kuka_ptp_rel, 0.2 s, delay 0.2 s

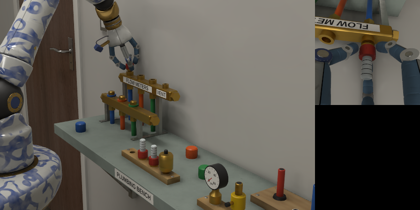R joints -2 32 12 75 -23 55 -21, 673 54 205, 37 -15 -92, 70 70 16, 34, tips 0 -26 146, 23 12 147, -19 13 145. Torso joints 528. Base. Camera -685 -931 541, 81 52 -28, 54 -84 0

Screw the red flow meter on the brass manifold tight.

PTP_REL {A1 2.41, A2 0.28, A3 4.05, A4 0.45, A5 -3.26, A6 0.46, A7 -21.23}
GRIP(37.2)
